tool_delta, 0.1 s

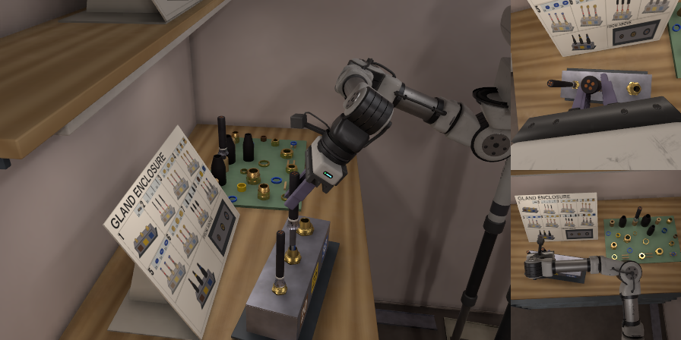R 66 471 723, -56 83 5, 8 -1 100, 19. Base. Camera 708, -1 49 87, 100 1 0

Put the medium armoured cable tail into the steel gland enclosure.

R497499501501501500481 B500500500
